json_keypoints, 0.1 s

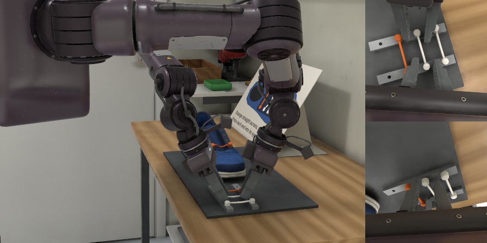R 482 -173 33, -27 23 -93, -64 -77 -1, 24. L 428 -152 32, 39 -32 -87, -64 -77 0, 24. Base. Camera -234 -967 474, 54 80 -25, 83 -56 1
{"right": {"points": [514.7, -200.3, 145.0, 495.9, -155.6, 33.1, 468.0, -189.5, 32.8]}, "left": {"points": [381.2, -114.4, 136.3, 413.7, -169.4, 32.4, 441.7, -135.6, 32.5]}, "base": [0.0, 0.0, 0.000]}

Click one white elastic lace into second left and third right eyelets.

{"right": {"points": [514.7, -200.2, 145.0, 488.3, -164.6, 33.1, 475.6, -180.0, 32.9]}, "left": {"points": [381.1, -114.7, 136.4, 421.3, -160.6, 32.6, 434.1, -145.1, 32.6]}, "base": [0.1, 0.0, 0.000]}
